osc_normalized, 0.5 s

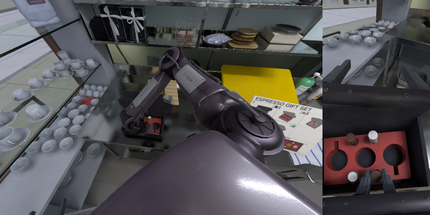R 423 -199 924, 27 -33 -91, -77 -64 0, 22. L 407 373 909, 90 -33 -29, -35 -94 -4, 110. Base. Head -42 52. Camera 110 -48 1577, 46 -41 -79, -67 -74 0

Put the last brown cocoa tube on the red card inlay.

[0.004, 0.000, -0.072, 0.000, 0.000, 0.000, 0.76, 0.000, 0.000, 0.000, 0.000, 0.000, 0.000, -1.00, 0.000, 0.000, 0.000, 0.000, 0.000]
